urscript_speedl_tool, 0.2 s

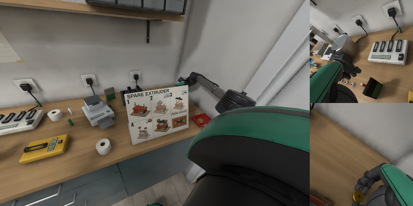R 210 443 707, -9 99 -6, -38 2 92, 19, tips 15 28 124, 24 62 125, 7 62 125, -10 40 61, -21 39 56. L -539 246 180, 0 100 0, 92 0 -38, 96, tips 15 12 123, 21 -106 124, 4 -106 125, -13 -107 122, -28 -104 102. Base. Head -42 33. Camera 475, 4 60 80, 100 -7 0

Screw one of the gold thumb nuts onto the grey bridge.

speedl(in_tool([0.038, -0.017, -0.153, 0.02, -0.01, -0.19]), a=5) # right
rq_move(243) # right
set_thumb([-0.003, 0.005, -0.002]) # right
set_index([0.000, 0.000, 0.000]) # right
set_middle([0.000, 0.000, 0.000]) # right
set_ring([0.000, -0.001, -0.011]) # right
set_little([-0.003, 0.000, -0.009]) # right
speedl(in_tool([0.000, 0.000, 0.000, 0.00, 0.00, 0.00]), a=5) # left
rq_move(0) # left
set_thumb([0.000, 0.000, 0.000]) # left
set_index([0.000, 0.000, 0.000]) # left
set_middle([0.000, 0.000, 0.000]) # left
set_ring([0.000, 0.000, 0.000]) # left
set_little([0.000, 0.000, 0.000]) # left
set_base([0.000, 0.000, 0.00])
set_head([0.00, 0.00])
